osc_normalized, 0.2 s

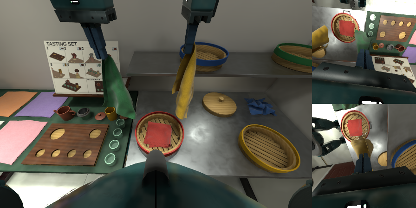R 466 -95 481, 0 0 -100, 100 0 0, 2. L 423 147 484, 1 -1 -100, 17 98 0, 3. Base. Head 0 46. Camera 111 0 611, 70 0 -72, 0 -100 0

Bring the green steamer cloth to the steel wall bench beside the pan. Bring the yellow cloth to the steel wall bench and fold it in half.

[0.000, 0.000, 0.000, 0.000, 0.000, 0.000, 0.93, 0.000, 0.000, 0.000, 0.000, 0.000, 0.000, 0.91, -0.011, -0.198, 0.001, 0.000, 0.000]
